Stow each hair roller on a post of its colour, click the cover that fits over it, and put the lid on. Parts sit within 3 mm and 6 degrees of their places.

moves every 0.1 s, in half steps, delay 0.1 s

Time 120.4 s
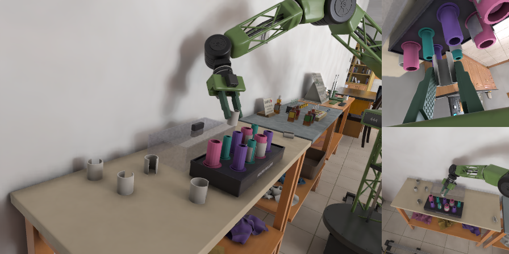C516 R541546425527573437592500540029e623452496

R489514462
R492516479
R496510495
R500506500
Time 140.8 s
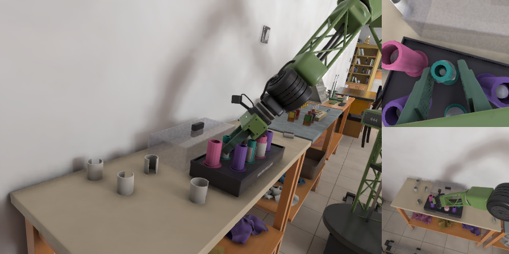C516 R534567421441580507511500599040e645439463

R500456500
R500440500
R500438500
R500450500
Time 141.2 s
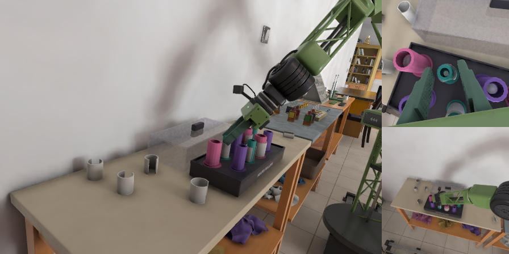C516 R534556421440580506511500599040e648432465

R500468500
R500480500
hold
hold
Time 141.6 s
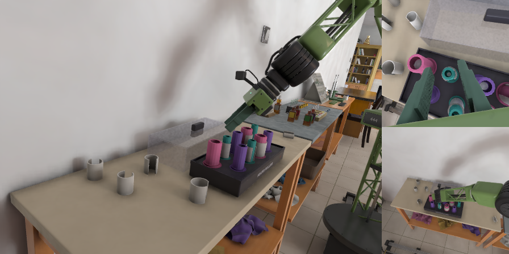C516 R534550421441580506511500599040e649429466

hold
R500500500
B499499500
B494496500
B484490500
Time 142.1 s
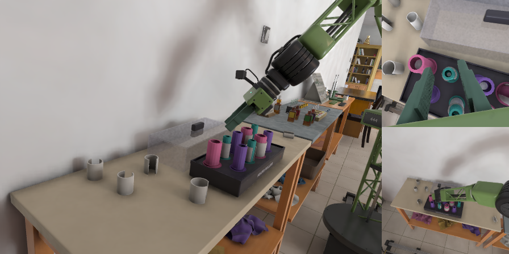C516 R534550421441580507511500599040e650429467

B473483501
B464476501
R500498500 B457471501
B451468501
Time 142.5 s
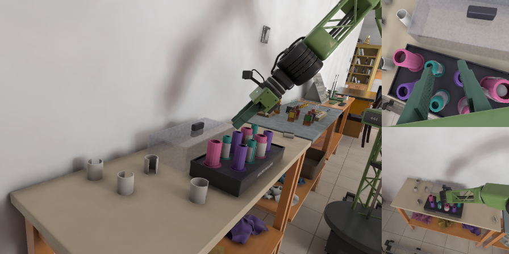C516 R543550433441580506511500599040e661429481

B448466501
B447466501
B449467501
B453469501
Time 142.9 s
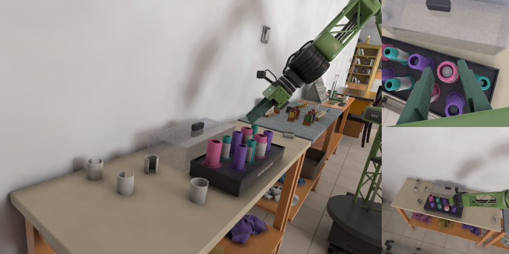C516 R560550454440580506511500599040e677429502

B458473501
B466478501
B475484501
B486491500
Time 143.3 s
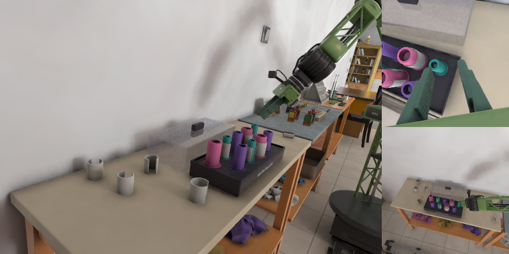C516 R573549470440580506510500599040e689429517

B495497500
hold
hold
hold
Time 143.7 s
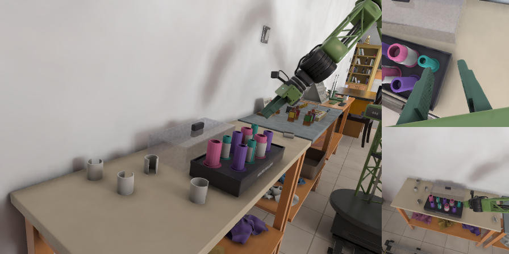C516 R575550471440580506510500599040e690429518

hold
hold
R506494507500500500505
R517490516
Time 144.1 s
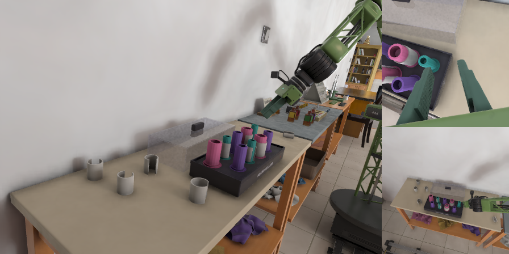C516 R575549472440580506510500599040e690429518

R537496533500502500500
R554508549
R571518564500504500500
R582526574500508500500
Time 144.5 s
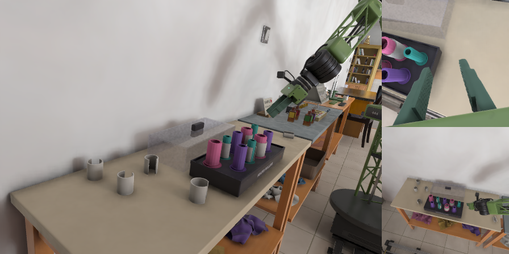C516 R586551482440580507512501599045e694420522

R585532577500508500500
R585534577502508499500
R586534579501510498500
R585534577499510498500
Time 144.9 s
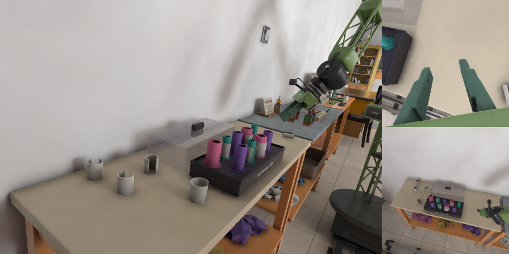C516 R605558498441580511518500598045e699412527

R585534577500508500500
R582536574502508499500
R571534564502508499500
R560532555
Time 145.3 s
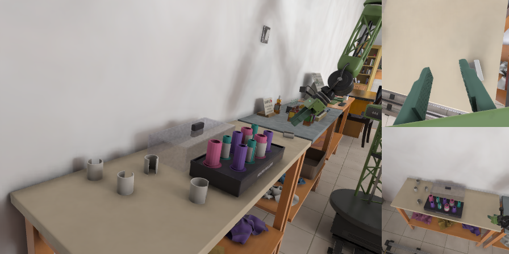C516 R623565514441580514524501597045e700409529

R546530543502504499500
R534526532
R520522519
R511516509
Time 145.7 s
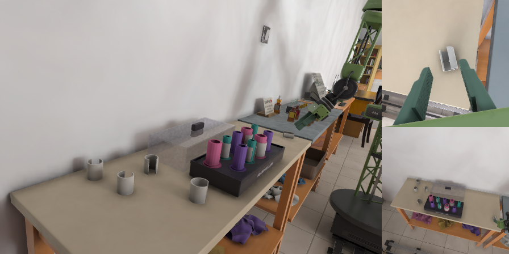C516 R631570521441580515525500597045e699410529

R503510503
hold
hold
hold
R496508499
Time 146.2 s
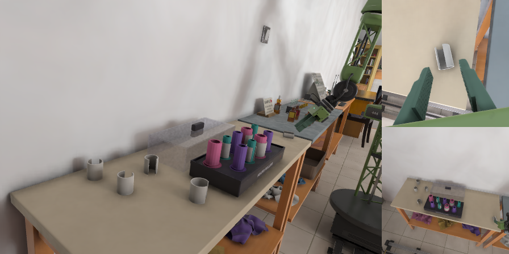C516 R632572521442580515525500597045e698411529

R488516501498500499500
R480528504
R475532507500500500500
R475532505
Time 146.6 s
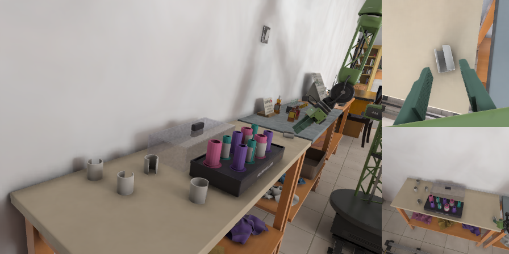C516 R629576522442580515525501597045e694416529

R481528506
R486518502
R492510500
R496504501
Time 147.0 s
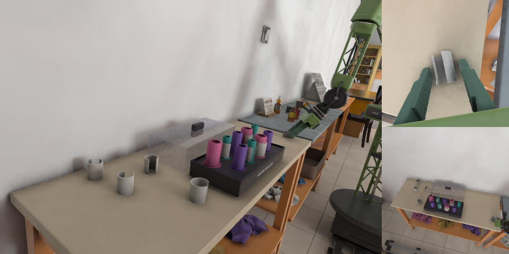C516 R624581523442580515525500597045e690420530

R500502500
hold
hold
R500500500500500500475
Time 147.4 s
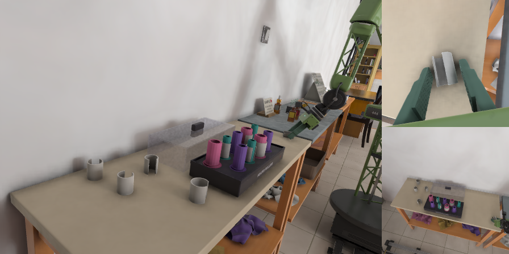C516 R624582523442580515525500597045e690420529

hold
hold
hold
hold
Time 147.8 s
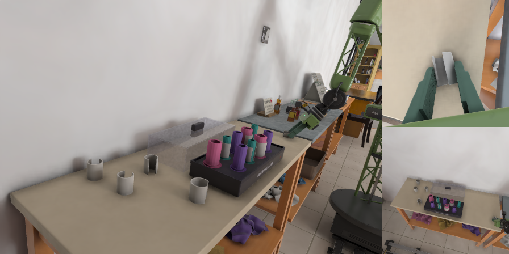C516 R624582523442580515525500597030e690420529

hold
R500498500
R500486500
R497472497
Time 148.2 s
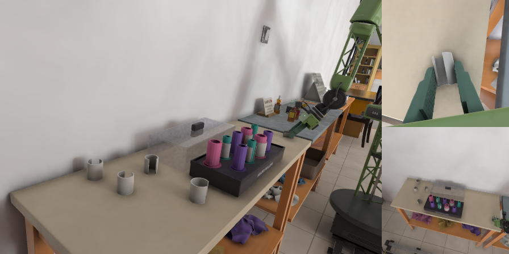C516 R624581523442580515525500597029e690419530

R482458482495502497500
R465454467491506492500
R467464466488510489500
R475482472488510487500
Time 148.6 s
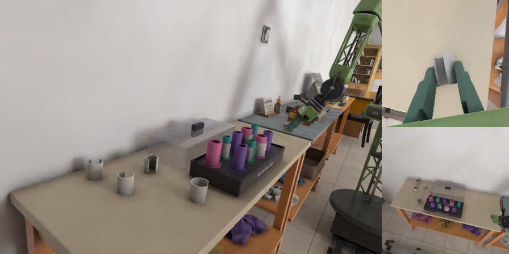C516 R619572518447584513530504595029e694414532

R479488477486510487500
R481488477486510487500
R481488478486508489500
R484492482488508489500
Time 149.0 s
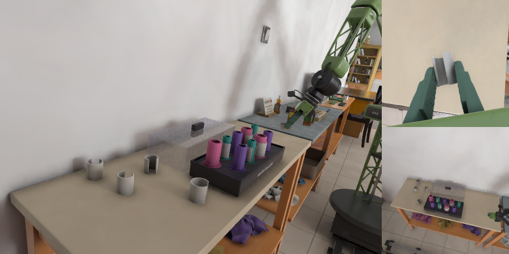C516 R614570512455589508537511592029e693413534

R487492483489508491500
R489494483489508491500
R487494483489508491500
R487494485489508491500
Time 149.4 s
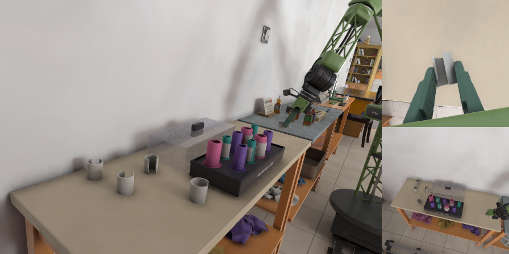C516 R611568509462593503544515589029e692413536

R487494485489508491500
R487494483488508489500
R486494481488508489500
R488494481488508489500
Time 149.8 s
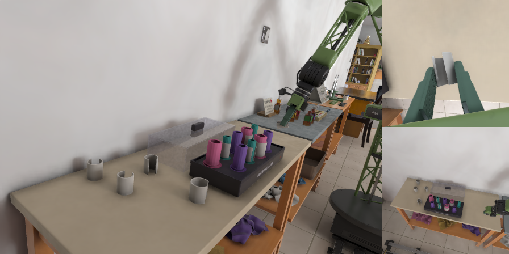C516 R608567505469595497550519584029e690414538

R486492481488508489500
R484492480486510489500
R481490472483512484500
R476488468480514481500
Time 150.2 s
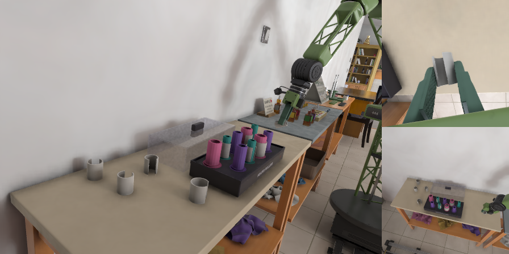C516 R605565500478597489559522578029e688416540

R472486462477516480500
R466480456472520477500
R462478451469522474500
R459478447468522470500
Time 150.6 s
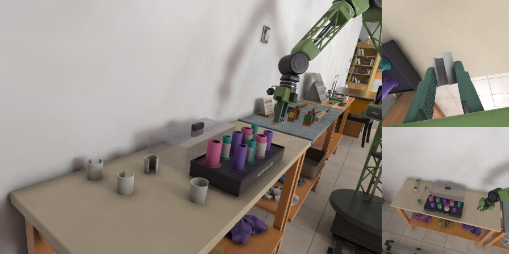C516 R598561491492596472573524564029e682423542

R459474447466522470500
R459474447467524472500
R459472447467524472500
R457474448469524472500
